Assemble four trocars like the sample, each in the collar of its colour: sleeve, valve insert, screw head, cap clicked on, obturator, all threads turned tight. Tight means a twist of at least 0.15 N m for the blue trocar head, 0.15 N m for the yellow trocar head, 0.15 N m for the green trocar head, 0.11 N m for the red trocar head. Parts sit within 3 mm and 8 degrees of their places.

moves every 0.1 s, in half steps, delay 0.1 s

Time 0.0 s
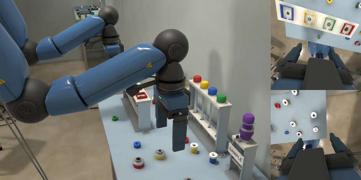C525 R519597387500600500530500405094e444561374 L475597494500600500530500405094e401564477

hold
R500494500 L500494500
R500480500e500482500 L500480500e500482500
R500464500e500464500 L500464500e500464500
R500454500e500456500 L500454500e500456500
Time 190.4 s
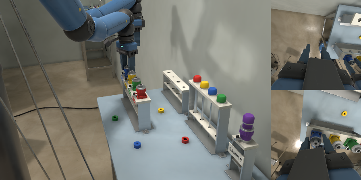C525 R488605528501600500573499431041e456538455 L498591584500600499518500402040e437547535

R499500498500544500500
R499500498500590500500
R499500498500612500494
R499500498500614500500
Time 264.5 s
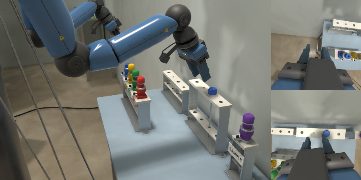C525 R558585453540589519542501409041e462551416 L484585570551585509517499402041e403555506

R527510475498510501500
R512516488498508501500
R501518497
R498510501500502500500
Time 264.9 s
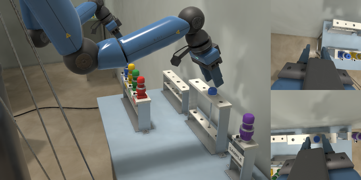C525 R563588448540590516535501406041e464550416 L484585570551585509517499402041e403555506

hold
hold
hold
hold
R500514500
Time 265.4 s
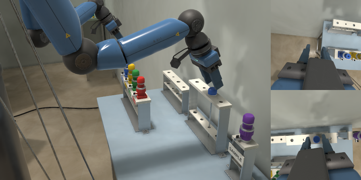C525 R563589448541590515534501406041e464550416 L484585570551585509517499402041e403555506

R500528500
R497532499
R497526499500500500460
R500516500
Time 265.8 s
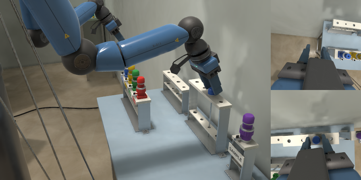C525 R563596448540590515534501406041e463550415 L484585570551585509517499402041e403555506

R500506500
hold
R500500500
hold
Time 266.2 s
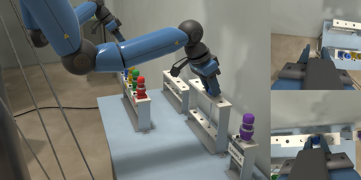C525 R563596448540590515534501406027e463550415 L484585570551585509517499402041e403555506

hold
hold
R500478500
R500454500
R500434500
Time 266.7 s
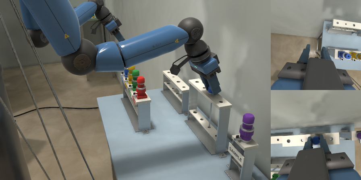C525 R563592448541590515534501406027e463550415 L484585570551585509517499402041e403555506

R500424500
R500420500
R500418500
R500418500
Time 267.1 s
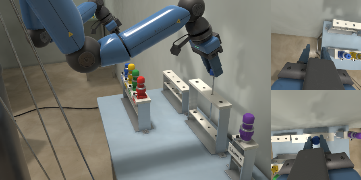C525 R563574448541590515535501406027e467549417 L484585570551585509517499402041e403555506

R500420500
R500420500
R500422500
R499432503500498500500
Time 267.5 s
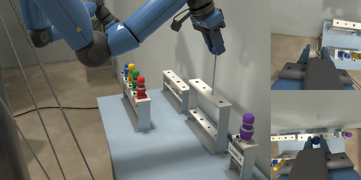C525 R563557448541590515535501406027e474546419 L484585570551585509517499402041e403555506

R494444506500494500500
R482466520500490500500
R466486537500488500500
R448496557500486500500
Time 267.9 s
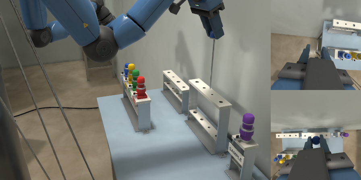C525 R559549452539590518541500409027e476544421 L484585570551585509517499402041e403555506

R436496571500482500500
R429496580500478500500
R425496585500478500500
R425496585502478499500
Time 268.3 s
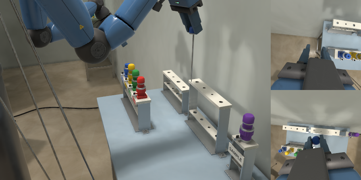C525 R544548469537590523554500416027e469547426 L484585570551585509517499402041e403555506

R426496582501478502500
R425496580501478502500
R426496582500478500500
R424496583500478500500
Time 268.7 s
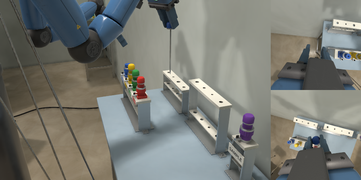C525 R527547487532590529567500426027e463547431 L484585570551585509517499402041e403555506

R425494585501478502500
R425496585501476502500
R426496582500476500500
R425496580502478499500
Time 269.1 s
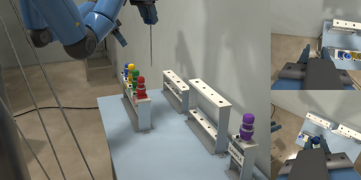C525 R510547506527590534579500439027e458546438 L484585570551585509517499402041e403555506

R425496580503478501500
R426496579501478502500
R432496573500480500500
R446498558500484500500
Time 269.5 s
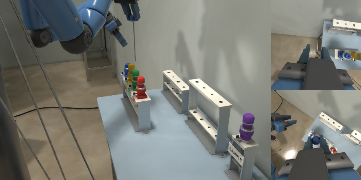C525 R494546523521590538588500452027e454544446 L484585570551585509517499402041e403555506

R462504542501488502500
R480512521501490502500
R494520506500494500500
R499514498
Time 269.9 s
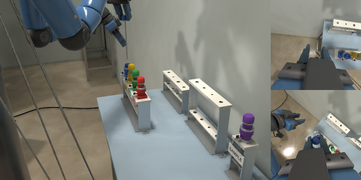C525 R489549529518590540591500459027e452544448 L484585570551585509517499402041e403555506

R499504498502498499500
hold
R500500500500500500500
hold
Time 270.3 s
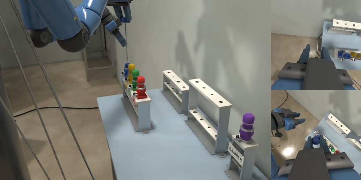C525 R489549529518590540591500459027e452544447 L484585570551585509517499402041e403555506

hold
hold
R499506498
R499514498
R499518498
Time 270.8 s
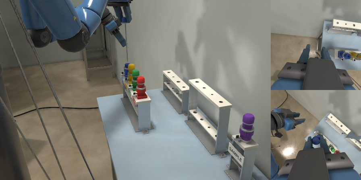C525 R489550529517590540591500459027e452545446 L484585570551585509517499402041e403555506

R499516498
R500516500
R500514500
R500508500
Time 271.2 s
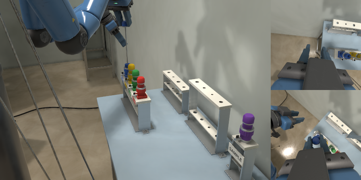C525 R489554529518590540591500459027e451546444 L484585570551585509517499402041e403555506

hold
hold
hold
hold
R499518498
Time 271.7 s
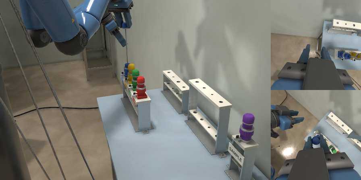C525 R489555529518590540591500459027e451546444 L484585570551585509517499402041e403555506

R499542498
R500562500500500500500
R500574500
R500582500
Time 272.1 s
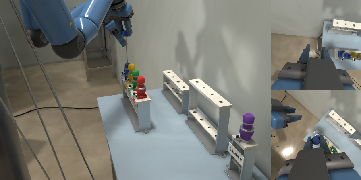C525 R489568529517590540591500459027e449548439 L484585570551585509517499402041e403555506

R500584500
R499582498
R499578498
R500564500
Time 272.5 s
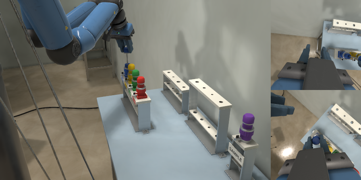C525 R489586529517590540591500459027e447550434 L484585570551585509517499402041e403555506

R499550498
R500534500
R500524500
R499512498
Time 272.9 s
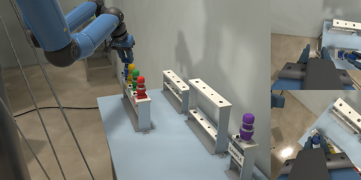C525 R489595529517590540591500459027e446551433 L484585570551585509517499402041e403555506

hold
R499502498
hold
R499502498498500501513 L500500500500500500540
L500500500500500500540
L500500500500500500540
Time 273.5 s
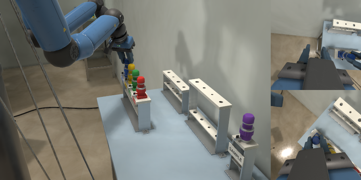C525 R489595529517590540591500459030e446551433 L484585570551585509517499402041e403555506

L500498500500500500540
L500498500500500500540
L500498500500500500540
hold
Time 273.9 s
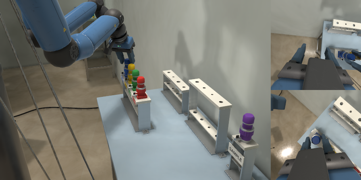C525 R489596529517590540591500459040e446551433 L484585570551585509517499402081e403555506

hold
hold
hold
R500496500
R500482500
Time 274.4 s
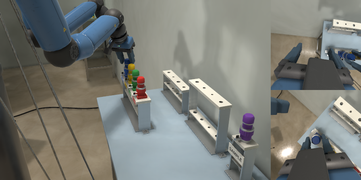C525 R489595529517590540591500459040e446551433 L484585570551585509517499402093e403555506

R500466500500500500540
R500444500500500500540
R500428500500500500540
R501424502500500500540
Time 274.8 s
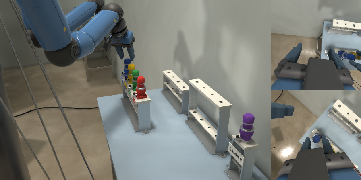C525 R489586529517590540591500459043e447550435 L484585570551585509517499402093e403555506

R500430500500500500540
R500444500500500500529
R500462500
R500482500
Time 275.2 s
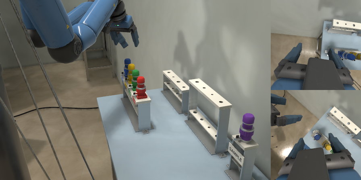C525 R489572529517590540591500459094e448549438 L484585570551585509517499402093e403555506

hold
hold
hold
hold
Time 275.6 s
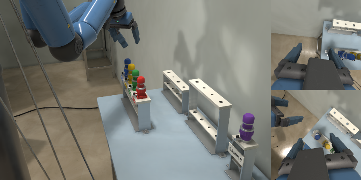C525 R489571529517590540591500459094e448549438 L484585570551585509517499402093e403555506

hold
hold
hold
hold
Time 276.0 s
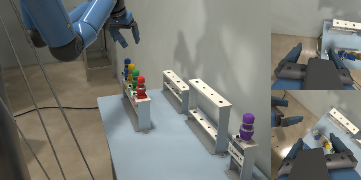C525 R489571529517590540591500459094e448549438 L484585570551585509517499402093e403555506

hold
hold
hold
hold
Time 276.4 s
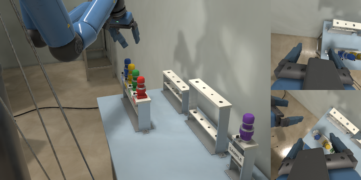C525 R489571529517590540591500459094e448549438 L484585570551585509517499402093e403555506

done
